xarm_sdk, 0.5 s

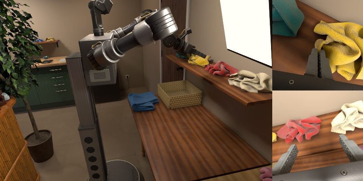R 618 -208 592, 88 9 -47, 10 -99 0, 88. L 704 228 498, 68 31 -67, 41 -91 0, 3. Base. Camera 201 -1174 822, 5 92 -40, 100 -8 -6
right.set_servo_cartesian([617.9, -208.5, 592.3, 179.9, -61.9, 6.0])
right.set_gripper_position(682)
left.set_servo_cartesian([704.4, 227.5, 498.0, -180.0, -48.1, 24.3])
left.set_gripper_position(23)
base.move(0.0, 0.0, 0.0)

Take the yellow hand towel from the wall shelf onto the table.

right.set_servo_cartesian([617.7, -208.5, 592.3, 179.9, -61.9, 6.0])
left.set_servo_cartesian([684.1, 218.3, 548.4, -179.9, -50.8, 18.3])
left.set_gripper_position(7)
